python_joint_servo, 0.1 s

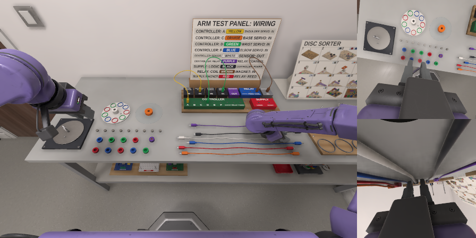R joints 115 45 28 101 -81 -109 2, 476 -482 18, -1 -83 -56, 100 -1 0, 21. L joints 170 76 35 132 -49 -101 80, 421 290 245, 37 0 -93, 0 -100 0, 21. Torso joints 685. Head 0 52. Camera 125 0 595, 62 0 -78, 0 -100 0
right.servo_j([2.004, 0.791, 0.485, 1.757, -1.406, -1.894, 0.037])
right.gripper.move(0.021)
left.servo_j([2.958, 1.331, 0.608, 2.308, -0.862, -1.754, 1.397])
left.gripper.move(0.021)
torso.move(0.685)
head.move(-0.001, 0.902)

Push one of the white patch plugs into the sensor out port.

right.servo_j([2.002, 0.793, 0.485, 1.759, -1.415, -1.890, 0.044])
right.gripper.move(0.000)
left.servo_j([2.957, 1.329, 0.608, 2.307, -0.861, -1.753, 1.396])
